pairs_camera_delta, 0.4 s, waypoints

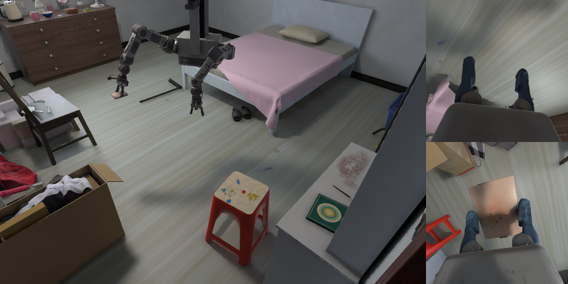R -670 -351 1925, -32 86 40, -62 -51 60, 71. L -113 -203 1907, -1 77 63, -97 -17 19, 72. Base. Camera 1798, 1 -77 -63

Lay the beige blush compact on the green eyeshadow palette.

R: position x=-1 y=+0 z=+0 grip=-10 | L: position x=-1 y=+0 z=+0 | base forward=+8 left=+45 turn_left=+0.0
